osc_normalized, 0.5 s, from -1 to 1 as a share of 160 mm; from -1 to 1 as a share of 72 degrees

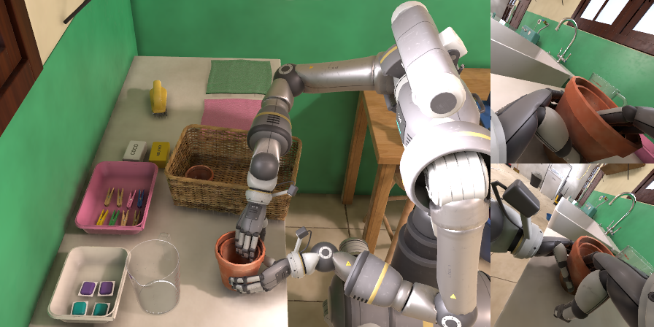R 502 114 59, -5 12 -99, 35 93 10, 62, tips 12 4 104, 16 83 104, 3 74 105, -10 75 102, -22 80 90. L 538 171 53, 90 -39 -20, -40 -92 -2, 81, tips 4 14 101, 22 -90 103, 6 -87 105, -9 -86 103, -23 -84 88. Camera 506 969 1077, 2 -76 -65, -100 -4 0

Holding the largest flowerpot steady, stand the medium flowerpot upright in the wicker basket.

[-0.010, -0.025, 0.037, 0.000, 0.000, 0.000, -0.16, 0.000, 0.000, 0.000, 0.001, -0.054, -0.001, 0.000, 0.000, 0.000, 0.000, 0.000, 0.000, -0.008, -0.010, 0.003, 0.000, 0.000, 0.000, 0.000, 0.000, 0.000, -0.86, 0.026, 0.007, -0.001, 0.001, -0.001, -0.006, 0.000, 0.000, 0.000, 0.000, 0.000, 0.000, 0.000, 0.000, 0.000]
